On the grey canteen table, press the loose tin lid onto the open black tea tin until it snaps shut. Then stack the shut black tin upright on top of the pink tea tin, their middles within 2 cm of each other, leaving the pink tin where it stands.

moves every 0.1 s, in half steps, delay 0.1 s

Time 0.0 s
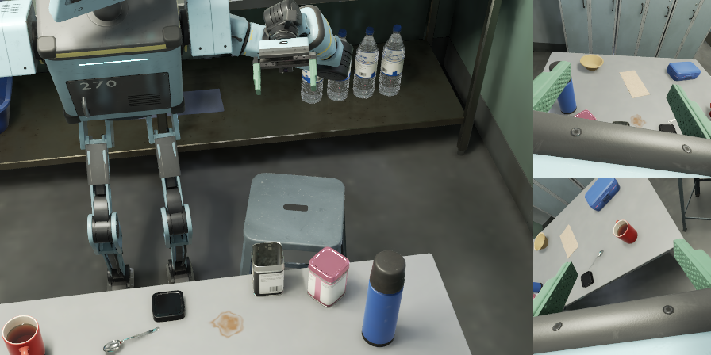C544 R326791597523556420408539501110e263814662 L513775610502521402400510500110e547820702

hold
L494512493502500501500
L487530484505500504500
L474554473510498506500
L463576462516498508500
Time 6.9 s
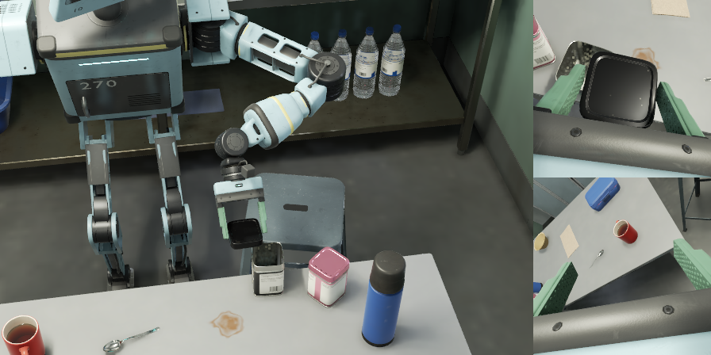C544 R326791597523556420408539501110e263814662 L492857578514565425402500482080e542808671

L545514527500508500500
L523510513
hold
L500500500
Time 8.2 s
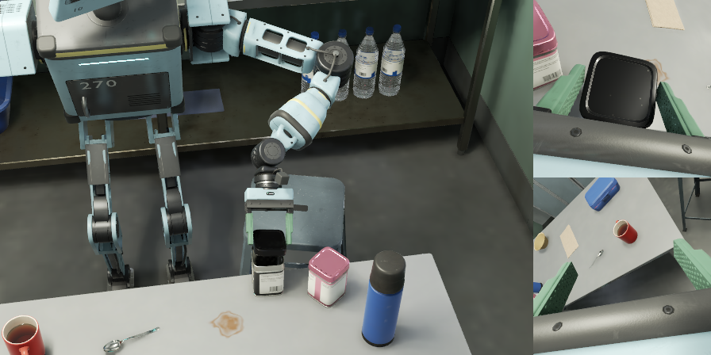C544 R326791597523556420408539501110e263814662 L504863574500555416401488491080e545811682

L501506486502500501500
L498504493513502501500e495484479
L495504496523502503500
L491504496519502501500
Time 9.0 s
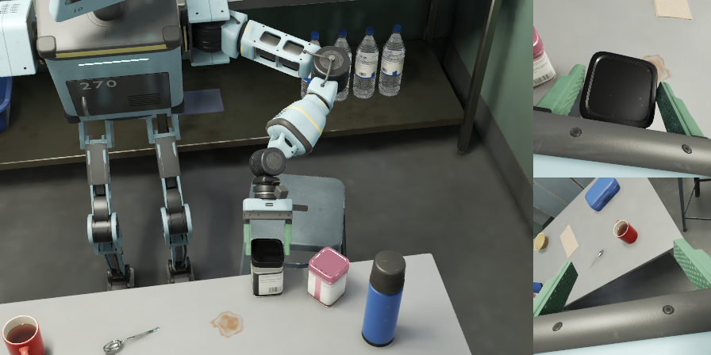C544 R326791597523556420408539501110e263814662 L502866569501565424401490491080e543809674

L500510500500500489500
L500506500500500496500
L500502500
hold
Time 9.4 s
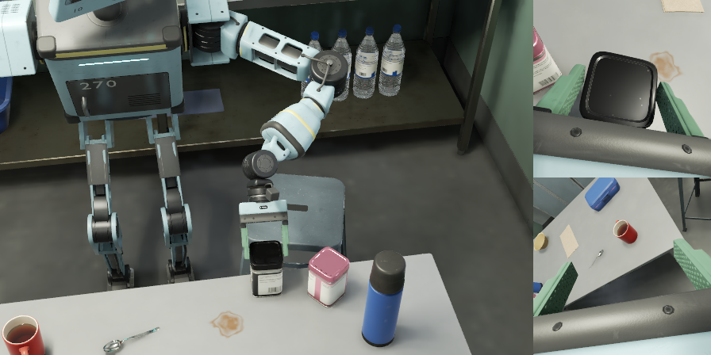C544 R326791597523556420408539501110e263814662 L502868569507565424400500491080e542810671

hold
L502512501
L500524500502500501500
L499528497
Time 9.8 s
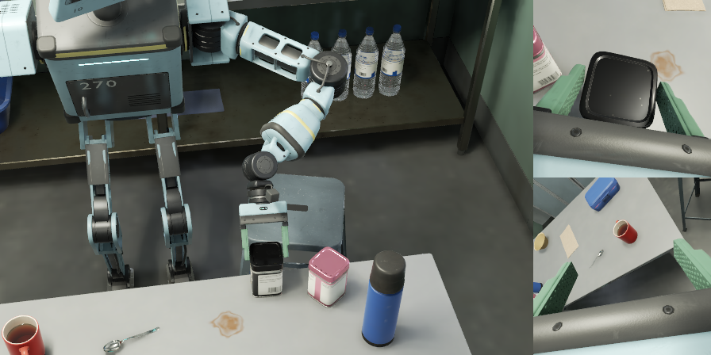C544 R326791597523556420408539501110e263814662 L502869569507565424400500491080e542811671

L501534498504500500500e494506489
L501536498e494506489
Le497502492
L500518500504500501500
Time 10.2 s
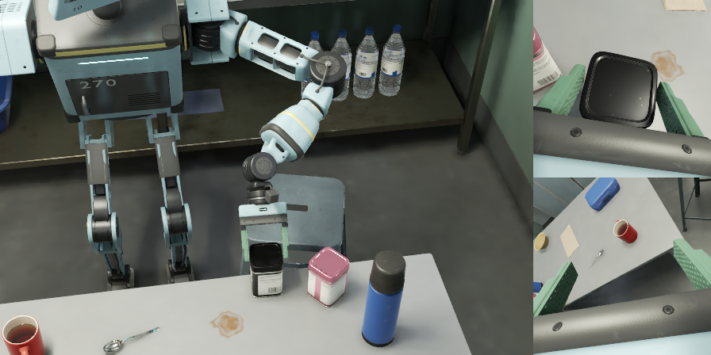C544 R326791598523556420408539501110e263814662 L502869569507564424400500491080e541811670

L500500500
L499482502502500501500
L499466502
L500458500
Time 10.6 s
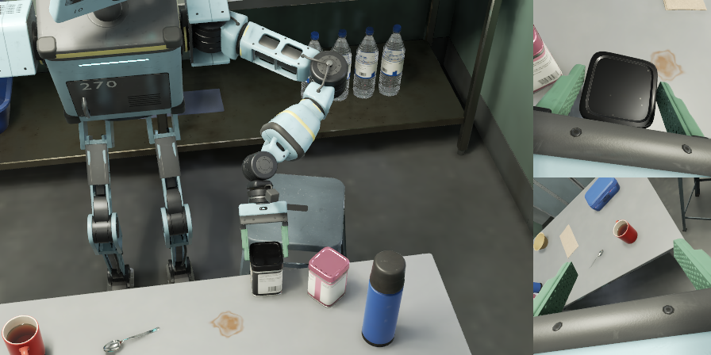C544 R326791597523556420408539501110e263814662 L502867569507565425400500491080e542810671

L500466500
L498482499
hold
L500498500
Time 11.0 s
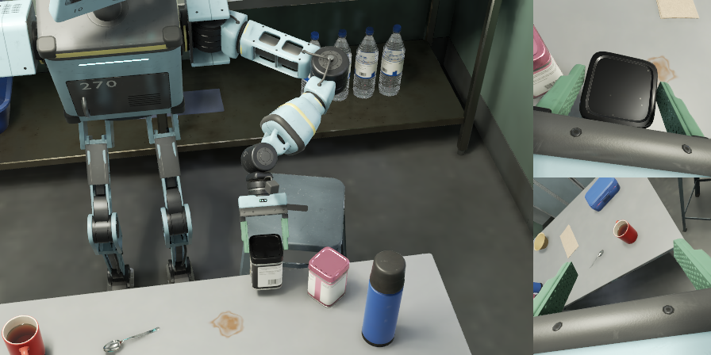C544 R326791597523556420408539501110e263814662 L502862569507565425400500491080e542807672

hold
L500496500
L499484497500496500500
L500466494500490500500
L503444488500482500500
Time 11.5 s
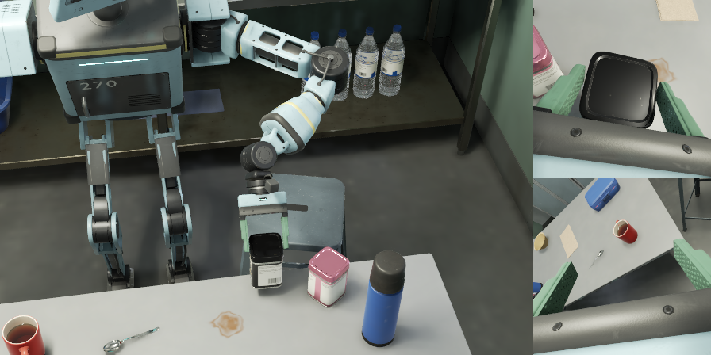C544 R326791597523556420408539501110e263814662 L502860569509565425401500488080e542807671

L508428486500476500500e492474477
L514424486500476500500e493468480
L520428488500478500500e492472482
L520444493498482499500e496480490
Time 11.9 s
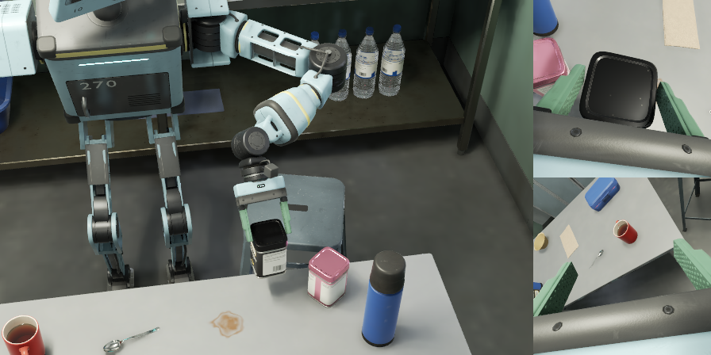C544 R326791597523556420408539501110e263814662 L504845566521566428404500472080e540802667

L515464495498488499500
L508482497500494500500
hold
hold
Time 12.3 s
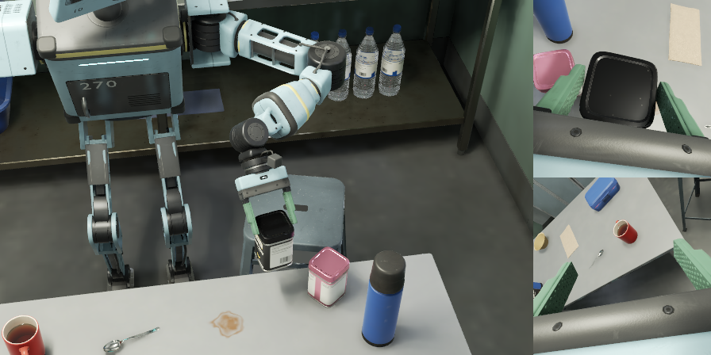C544 R326791597523556420408539501110e263814662 L507838565527566429407500465080e540799665

hold
L512482496500492500500
L530464495500484500500
L554454493498476499500
L575460495498470499500
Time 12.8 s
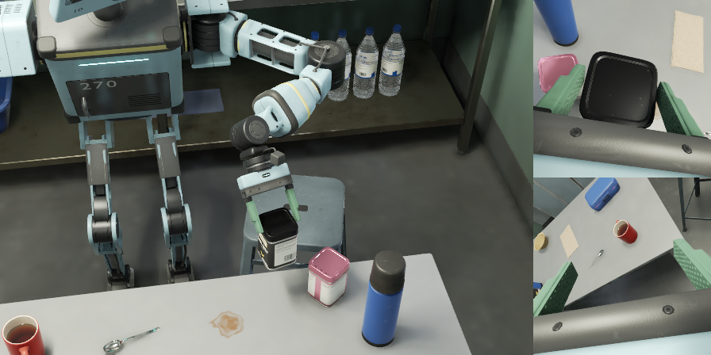C544 R326791597523556420408539501110e263814662 L510834564531566431409500459080e539798664

L589476497500464500500e500490500
L592502500500464500500e500494500
L583522503500470500500
L569530506498474499500
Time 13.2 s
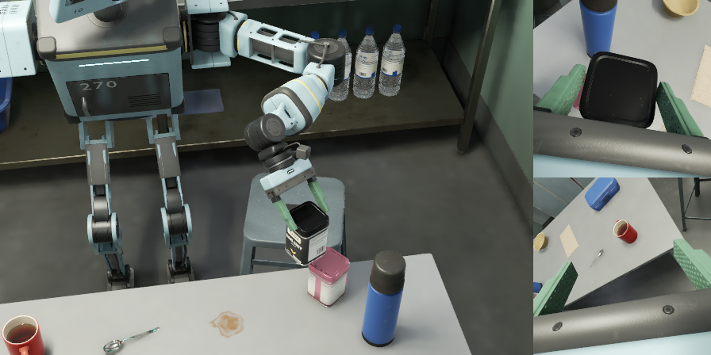C544 R326791597523556420408539501110e263814662 L529830563547565441422500438080e539796664

L549536507500482500500
L528536505500490500500
L512530503500494500500
L502526501
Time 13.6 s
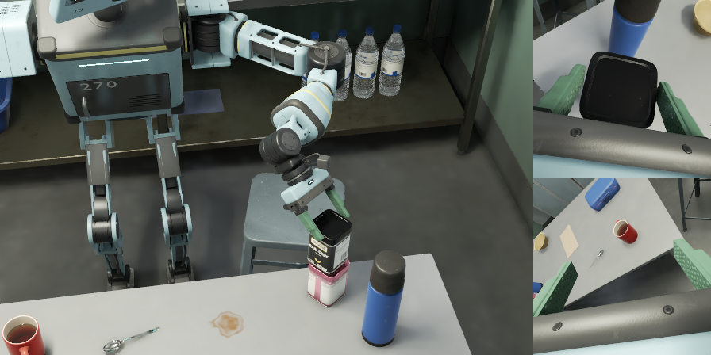C544 R326791597523556420408539501110e263814662 L540837564555565448431500427080e539799664

L498514499
hold
hold
hold
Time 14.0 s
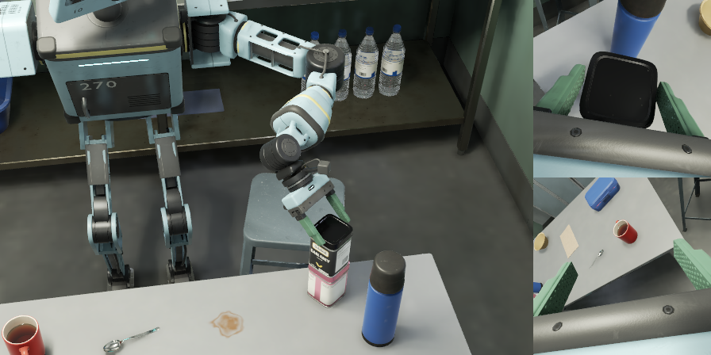C544 R326791597523556420408539501110e263814662 L540840564556565449432500426080e539800664

L500504500500500500514
hold
hold
L500500500
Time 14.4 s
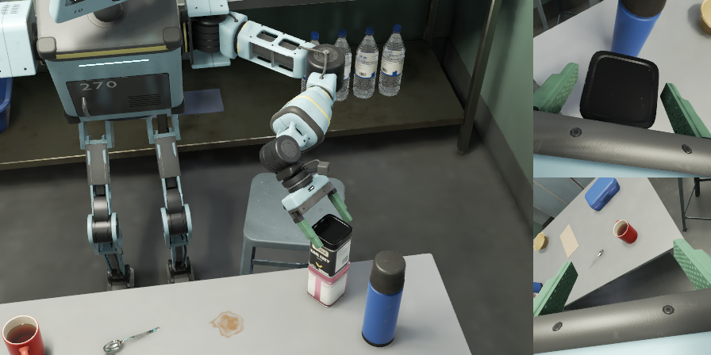C544 R326791597523556420408539501110e263814662 L540841564556565449432500426094e539800664

L497494503500500500515
L489482511
L477464519
L469448529
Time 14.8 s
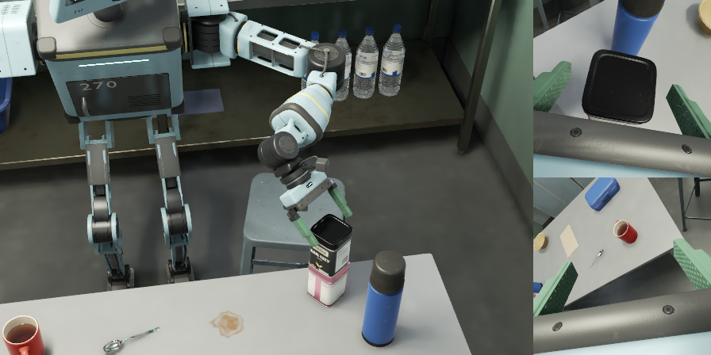C544 R326791597523556420408539501110e263814662 L539838566556565449432500426109e539800664

L464438531e504472510
L461438532e506470513
L467446528
L479464522502500501500
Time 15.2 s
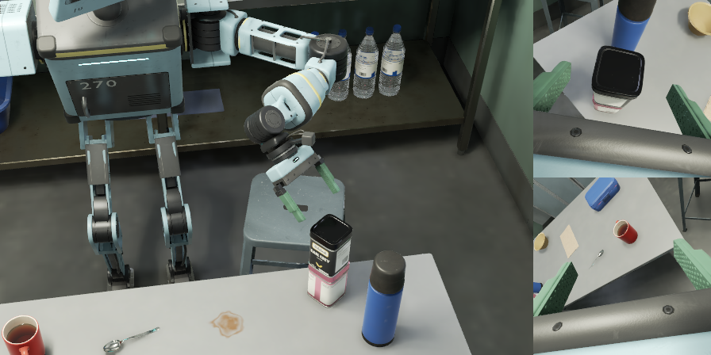C544 R326791597523556420408539501110e263814662 L531825573556565448432500426109e540794667

L487474512
hold
hold
hold
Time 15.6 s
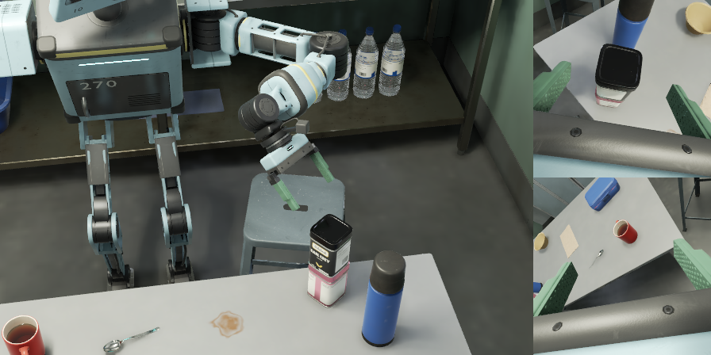C544 R326791597523556420408539501110e263814662 L528821575556565449432500426109e540792667

hold
hold
hold
hold
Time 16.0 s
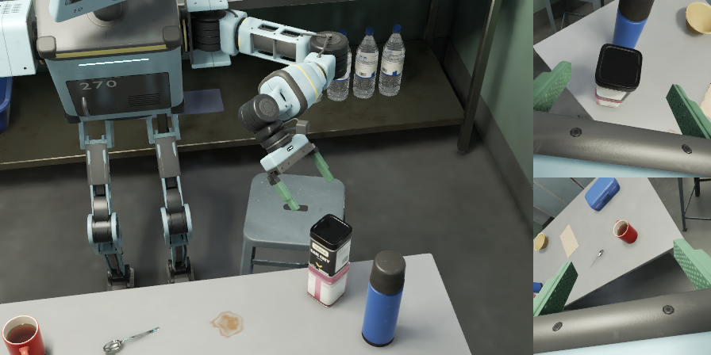C544 R326791597523556420408539501110e263814662 L528821575556565449432500426109e540793667

hold
hold
hold
hold
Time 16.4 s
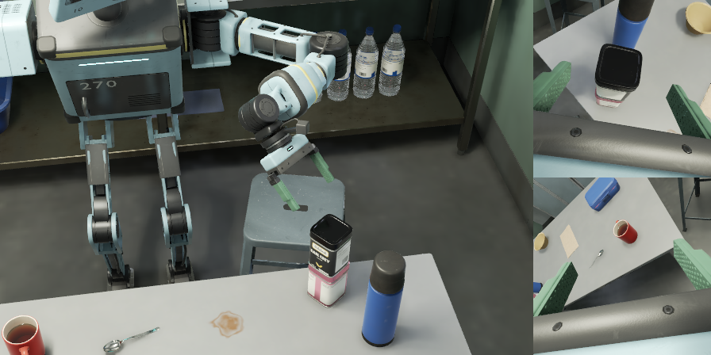C544 R326791597523556420408539501110e263814662 L528821575556565449432500426109e540793667

done
